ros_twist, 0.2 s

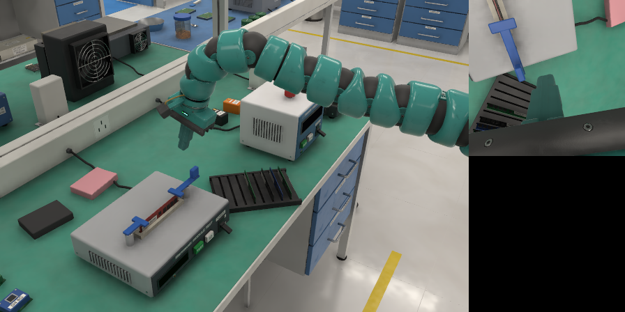R 732 -602 206, 19 -20 -96, 68 -68 28, 0. Camera 826 358 797, -19 -82 -55, -98 22 1

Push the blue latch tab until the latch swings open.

twist: {linear: {x: 0.000, y: 0.002, z: -0.100}, angular: {x: 0.00, y: 0.00, z: 0.00}}
gripper: {position: 0.000}
